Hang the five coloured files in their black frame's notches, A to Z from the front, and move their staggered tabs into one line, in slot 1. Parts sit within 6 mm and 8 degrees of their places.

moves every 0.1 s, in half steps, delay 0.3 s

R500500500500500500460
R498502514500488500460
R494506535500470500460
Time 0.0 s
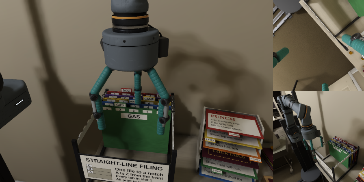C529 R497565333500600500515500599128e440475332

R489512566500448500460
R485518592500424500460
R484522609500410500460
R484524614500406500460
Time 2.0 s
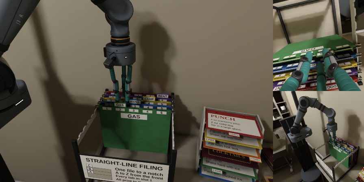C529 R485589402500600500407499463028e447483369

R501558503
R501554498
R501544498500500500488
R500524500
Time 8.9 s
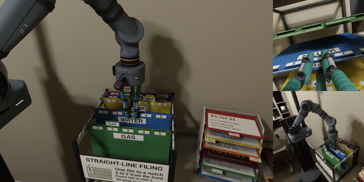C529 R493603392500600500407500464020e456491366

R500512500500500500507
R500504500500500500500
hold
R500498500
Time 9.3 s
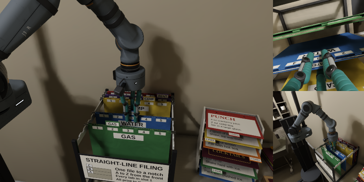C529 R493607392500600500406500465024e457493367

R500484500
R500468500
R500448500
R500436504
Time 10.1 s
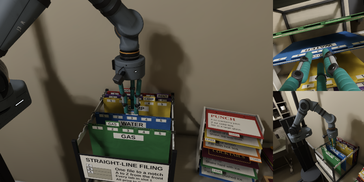C529 R493595393500600501406501465027e454488365

R514510582
R510512558
R506508529
hold
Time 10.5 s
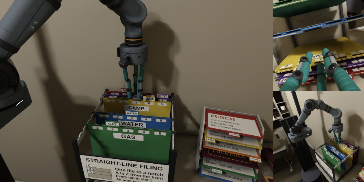C529 R496591412500600500407500464028e455490376

R500498500
hold
hold
hold
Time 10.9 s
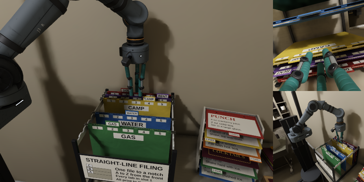C529 R497593417500600500406500465028e456494382

R500526500
R500550500
R500562500
R500556500500500500488
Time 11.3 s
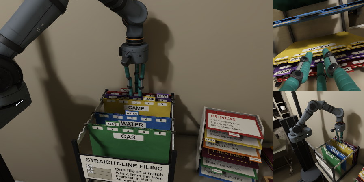C529 R497593418500600500407500464028e456493382

R499534502
hold
R500500500
hold
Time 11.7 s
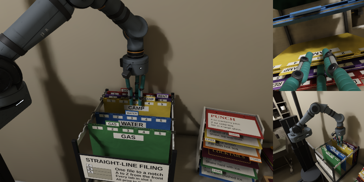C529 R497605417500600500406500465026e459499384

hold
R500496500500500500492
R498480499
R500458496
R497430488
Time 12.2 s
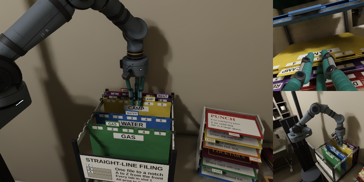C529 R497605418500600500406500465021e460499385

R495408478
R494398471
R494398471
R496398471
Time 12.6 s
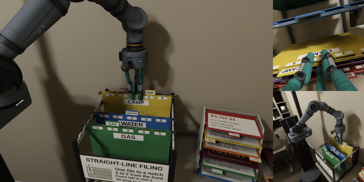C529 R497594416500600500407500464020e457495382

R495398473
R495396473
R496398471
R496398471
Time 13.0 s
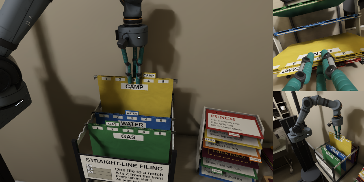C529 R496572410500600501407500464020e451485375

R494400471
R492408456
R489424439
R487452416
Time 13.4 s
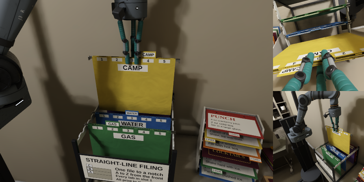C529 R495550403500600501407500464020e446480370

R484480399
R480496393
R479498395
R480498398
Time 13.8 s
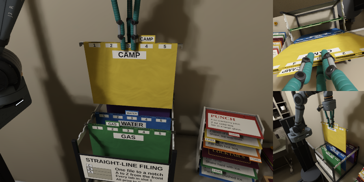C529 R492537389500600500407501464020e442476363

R483502401
R486512422
R490520447
R494516475
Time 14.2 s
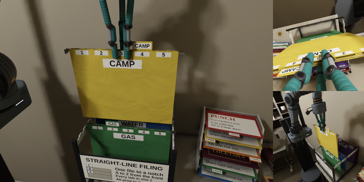C529 R489537367500600501407500464020e434472349

hold
hold
hold
R505518498
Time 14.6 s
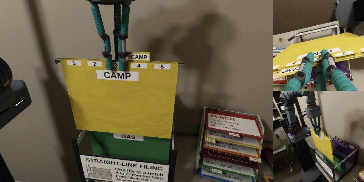C529 R487540357500600500407500464020e430471342

R508540497
R505568498
R501586498
R497594501
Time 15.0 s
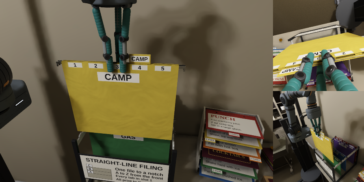C529 R488542357500600500407500464020e430471342

R497594501
R497596501
R497598501
R498596499
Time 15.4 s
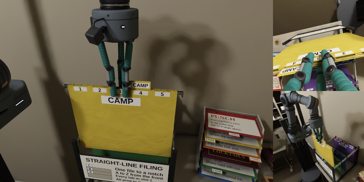C529 R488561357500600500407500465020e432472342

R498596499
R499596502
R499592502
R499574502
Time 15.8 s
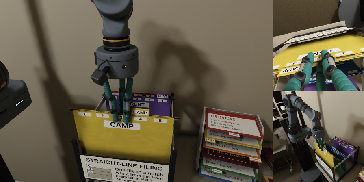C529 R488582356500600500406500465020e439475343

R498552499
R498526499
hold
hold
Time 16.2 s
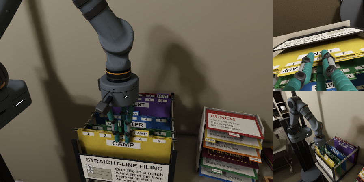C529 R487600357500600500406500465020e450481346

hold
R503510499
R504518497
R504522497
R503520499500500500510
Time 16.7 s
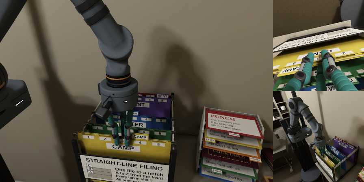C529 R487602357500600500406500465020e452482346

R500512500501500498507
hold
R497500501500500500500
R499498502
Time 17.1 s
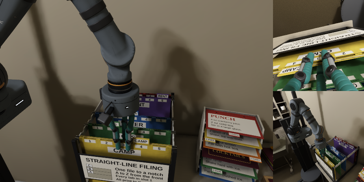C529 R488607356500600500406500465021e455485347

R502486501
R500470500
R498448499
R500434504
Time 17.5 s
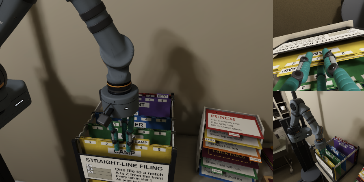C529 R488607357500600500406500465027e455485347

R506438534
R513452566
R519474591
R519492600
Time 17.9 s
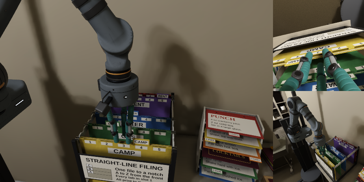C529 R488597357501600500406501465027e448480345

R518502602
R518502602
R519500600
R518500602
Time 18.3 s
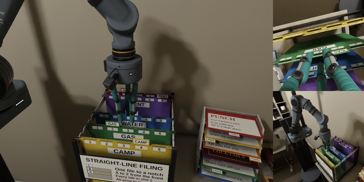C529 R491590374500600500406500465027e448480355

R518500602
R519500600
R519504600
R516508596
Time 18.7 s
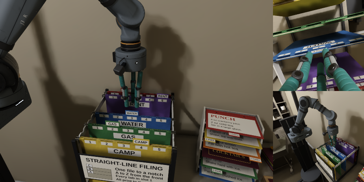C529 R494590396500600500406500465027e452484370

R514510578
R511508556
R507506528
R503502508
